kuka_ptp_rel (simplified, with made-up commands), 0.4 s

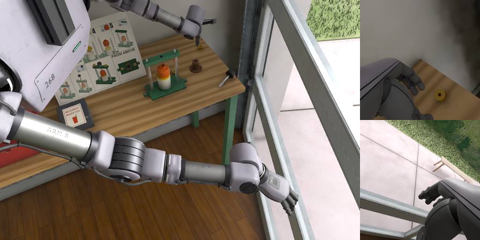R joints 33 -17 43 154 42 -162, 622 23 64, 0 0 -100, 100 0 0, 96, tips 15 -12 123, 26 105 124, 5 106 125, -16 106 122, -40 102 103. L joints -23 53 72 21 -68 117, 195 752 76, 1 1 -100, 42 -91 0, 44, tips 15 -17 124, 23 -76 126, 5 -76 126, -11 -40 66, -27 -37 59. Torso joints 599. Base. Camera 518 -442 961, -23 60 -77, 96 27 -7

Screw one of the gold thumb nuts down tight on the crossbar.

R: PTP_REL {A1 0.04, A2 -0.02, A3 -0.12, A4 -0.05, A5 -0.06, A6 0.08}
L: PTP_REL {A1 9.69, A2 -4.97, A3 -16.56, A4 -5.42, A5 15.24, A6 -17.74}
